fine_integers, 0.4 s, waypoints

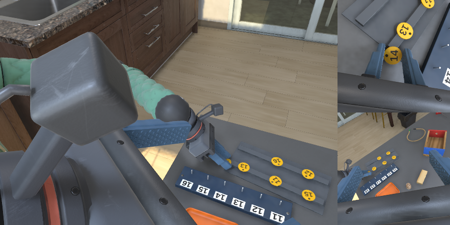R 498 -562 431, 89 12 -43, 13 -99 1, 110. L 736 -290 19, 53 -45 -72, -54 -83 12, 29. Camera 413 -665 611, 30 70 -65, 90 -43 -5
49815,-56212,43118,-26029,-1878,-16385,11000,73624,-28968,1912,25578,-6827,9719,2915

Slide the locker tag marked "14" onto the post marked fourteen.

49859,-56182,43137,-26028,-1887,-16400,11000,73405,-29286,4020,25608,-6856,9734,2023
